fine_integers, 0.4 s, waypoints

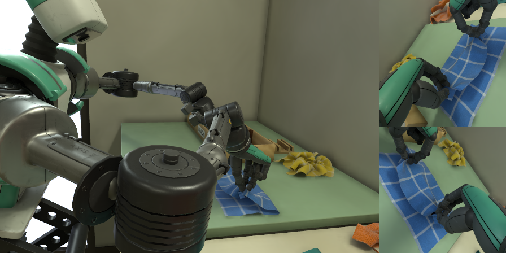R 547 -60 47, 2 2 -100, 86 50 3, 0, tips 17 46 122, 23 55 124, 6 55 124, -10 43 56, -22 42 51. L 553 102 46, 3 -2 -100, -84 54 -4, 0, tips 16 -42 122, 23 -55 124, 6 -54 123, -10 -43 56, -22 -42 51. Base. Camera 261 -688 377, 22 94 -26, 98 -21 4
54732,-6018,4674,15578,27145,417,0,1682,4583,12155,2315,5474,12377,649,5468,12429,-976,4280,5621,-2192,4202,5085,55288,10204,4650,-14957,27464,-533,0,1585,-4241,12189,2334,-5535,12417,641,-5450,12309,-993,-4270,5608,-2168,-4150,5117,0,0,0

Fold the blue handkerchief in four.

53997,-6020,3977,15030,27470,400,1,1661,5471,11772,2240,5129,12230,577,4937,12187,-1068,4252,5564,-2131,4117,5145,54596,10214,4043,-14295,27826,-542,0,1679,-5211,11797,2239,-5056,12260,613,-5114,12146,-1022,-4223,5633,-2107,-4075,5140,-6,11,1
